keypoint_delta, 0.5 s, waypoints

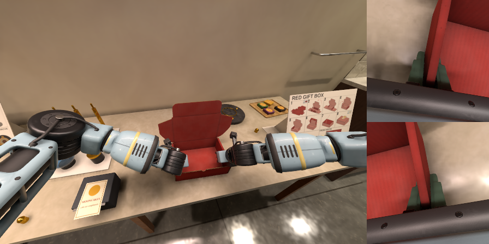R 194 545 349, -8 85 52, 99 1 15, 10. L -42 548 313, -5 87 48, 99 -2 15, 13. Base. Head 0 42. Camera 569, 0 67 75, 100 0 0

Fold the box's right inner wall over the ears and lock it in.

R506522503484498499513499504 L498521498496495508496495508
